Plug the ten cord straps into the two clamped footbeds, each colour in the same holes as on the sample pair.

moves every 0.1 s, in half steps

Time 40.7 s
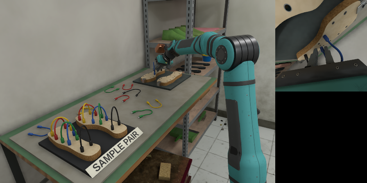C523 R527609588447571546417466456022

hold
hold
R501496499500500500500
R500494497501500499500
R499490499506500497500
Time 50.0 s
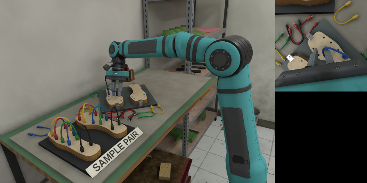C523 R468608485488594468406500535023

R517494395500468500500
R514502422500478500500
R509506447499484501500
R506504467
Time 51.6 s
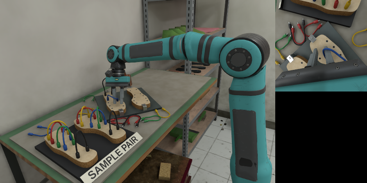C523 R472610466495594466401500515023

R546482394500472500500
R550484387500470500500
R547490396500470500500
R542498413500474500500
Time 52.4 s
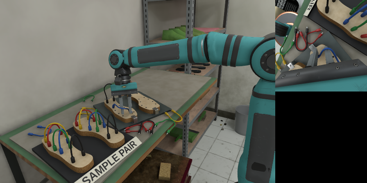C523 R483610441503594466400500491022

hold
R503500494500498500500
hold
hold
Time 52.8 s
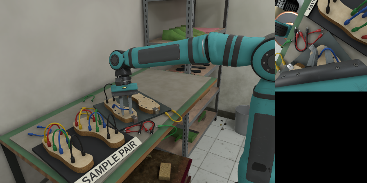C523 R483610441503594466400500491022

hold
hold
hold
hold
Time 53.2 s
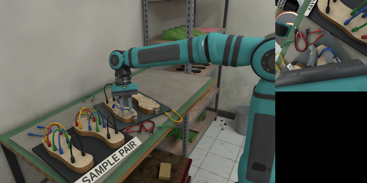C523 R483610441503594466400500491022

hold
hold
hold
hold
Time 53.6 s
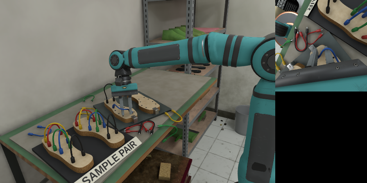C523 R483610441503594466400500491022

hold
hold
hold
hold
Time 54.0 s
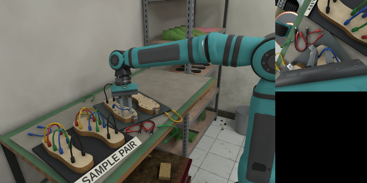C523 R483610441503594466400500491022

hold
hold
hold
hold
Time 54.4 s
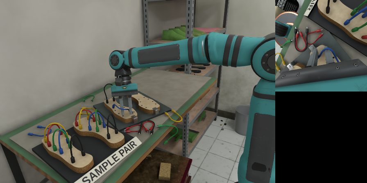C523 R483610441503594466400500491022

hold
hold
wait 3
R503492497503498500506
R503488500504498501500
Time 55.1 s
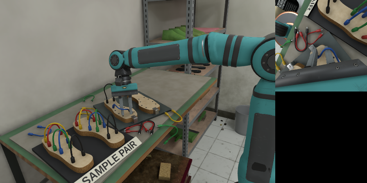C523 R483610441503594466400500491029

R502480504509498503500
R499474507513498501500
R497468511517498502500
R497466511523498502500
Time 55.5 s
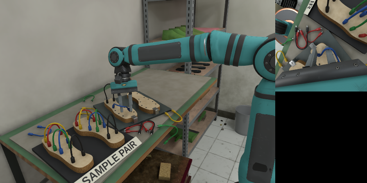C523 R483606442503596472400500490029

R497462511527498504500
R497462511528498505500
R499466510527498504500
R500472506521498504500
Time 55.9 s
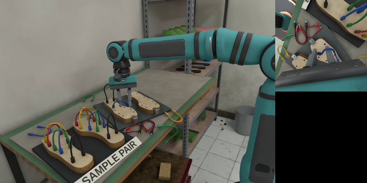C523 R482601445502599488400500490029

R501478501514498503500
hold
R501494501504500501500
hold
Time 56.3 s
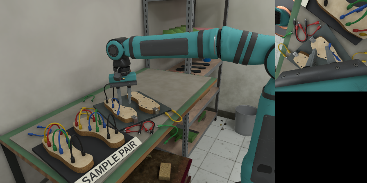C523 R482599445501600494401500490028

hold
hold
hold
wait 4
R503498500
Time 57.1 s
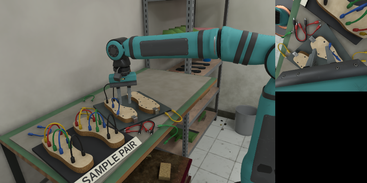C523 R482599445501600495401500490028

hold
hold
R503498500
hold
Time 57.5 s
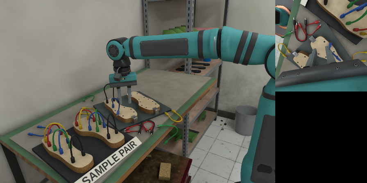C523 R482599446501600495401500490028

hold
hold
R510496504500500500540
R520494511500498500540
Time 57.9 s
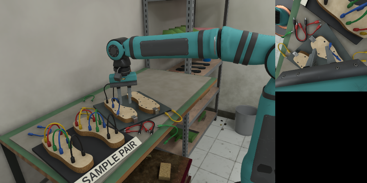C523 R482599446501600495401500490030

R535494525500496500540
R546496539501492501524
R549502561503484500500
R547508581503476500500
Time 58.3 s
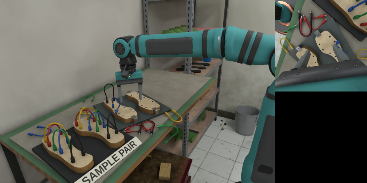C523 R489598452500600495401500485076

R535514602503468500500
R525516615504464501500
R518518620504462501500
R517518618506462500500
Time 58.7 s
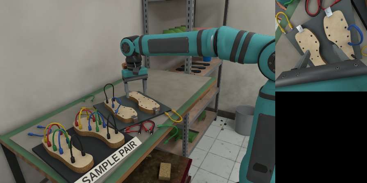C523 R494601471500600497406499465076

R514522607504466501500
R513524590504470501500
R511522563504480501500
R509518539504488501500
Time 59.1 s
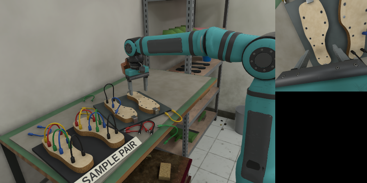C523 R497606488500600499414500448076

R505512518503494500500
hold
hold
hold
R501498499
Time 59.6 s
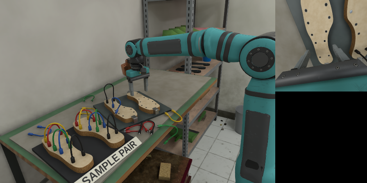C523 R497608490500600500416500446076

hold
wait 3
R501506499
R500516497
R500528497
